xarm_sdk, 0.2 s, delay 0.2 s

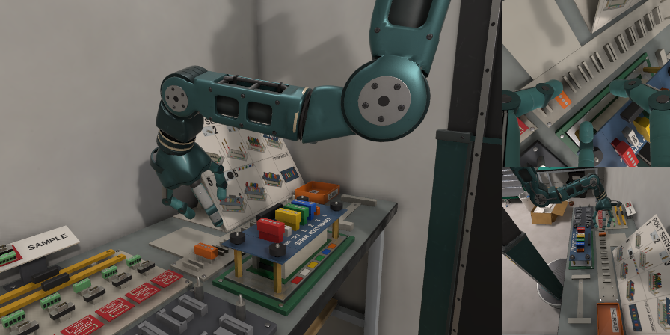R 278 -312 108, -43 -26 -86, -83 50 26, 63, tips 0 -40 152, 34 20 153, -35 20 153. Base. Camera 415 270 320, -35 -91 -22, -93 37 -3
arm.set_servo_cartesian([278.2, -312.5, 108.5, 163.5, -25.8, -114.1])
arm.set_gripper_position(363)
arm.move_thumb(0.0, -39.8, 152.4)
arm.move_index(34.3, 19.8, 152.9)
arm.move_middle(-34.8, 20.1, 152.8)
base.move(0.0, 0.0, 0.0)

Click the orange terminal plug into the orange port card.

arm.set_servo_cartesian([279.3, -312.6, 75.6, 164.0, -25.7, -114.1])
arm.set_gripper_position(358)
arm.move_thumb(0.0, -40.0, 152.4)
arm.move_index(33.9, 19.6, 152.6)
arm.move_middle(-35.0, 20.1, 152.7)
